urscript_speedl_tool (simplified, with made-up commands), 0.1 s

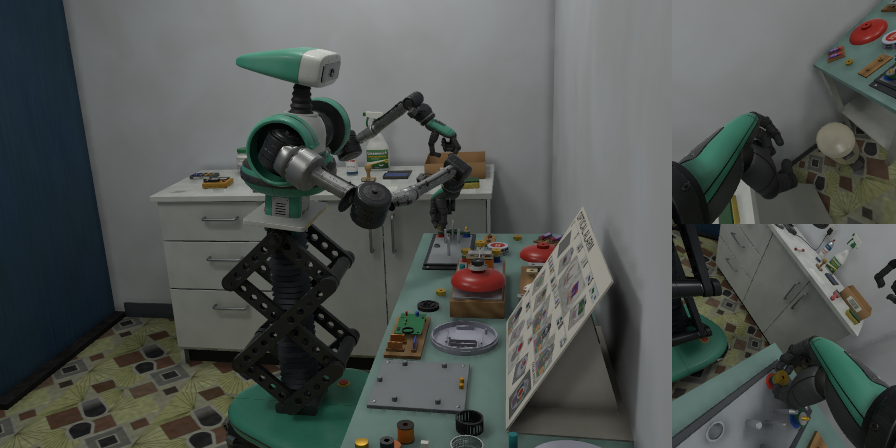R 278 601 2005, 0 100 -1, -22 1 98, 20, tips 15 31 124, 24 66 125, 6 67 125, -9 40 63, -21 39 57. L 339 455 2307, 0 100 0, -95 0 32, 12, tips 18 -28 106, 18 -66 108, 6 -43 74, -10 -40 66, -22 -39 59. Base. Camera 648, -2 28 96, 100 7 0

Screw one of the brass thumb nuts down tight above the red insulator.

right: speedl(in_tool([0.000, 0.000, 0.000, -0.04, 0.01, -0.54]), a=5)
right: rq_move(211)
right: set_thumb([0.000, -0.022, 0.001])
right: set_index([0.000, -0.016, 0.001])
right: set_middle([0.000, 0.000, 0.000])
right: set_ring([0.000, 0.000, 0.000])
right: set_little([0.000, 0.000, 0.000])
left: speedl(in_tool([0.000, 0.000, 0.000, 0.00, 0.00, 0.00]), a=5)
left: rq_move(223)
left: set_thumb([0.000, 0.000, 0.000])
left: set_index([0.000, 0.000, 0.000])
left: set_middle([0.000, 0.000, 0.000])
left: set_ring([0.000, 0.000, 0.000])
left: set_little([0.000, 0.000, 0.000])
set_base([0.000, 0.000, 0.00])
